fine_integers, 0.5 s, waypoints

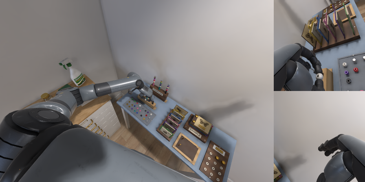R 421 -435 1375, 0 0 -100, 100 0 0, 96, tips 17 -13 122, 29 106 123, 6 107 125, -18 107 121. L 515 109 934, 0 1 -100, -11 99 1, 2, tips 17 -32 107, 25 -57 109, 6 -45 66, -13 -42 58. Base. Head 22 53. Camera 119 28 1572, 56 23 -80, 37 -93 0
42118,-43535,137464,-22193,-22220,1,9600,1683,-1269,12194,2906,10595,12350,560,10699,12462,-1797,10678,12109,51541,10892,93427,-1783,31313,91,222,1687,-3213,10721,2485,-5698,10871,560,-4470,6551,-1346,-4221,5845,0,0,0,3821,9224

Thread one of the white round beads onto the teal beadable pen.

42147,-43567,137444,-22191,-22220,4,9600,1682,-1267,12195,2905,10594,12350,560,10697,12462,-1797,10676,12109,57464,11682,97873,-7343,30499,-6,0,1798,-3566,10574,2486,-5311,10671,560,-4428,6580,-1330,-4184,5875,0,0,-1,3813,9222
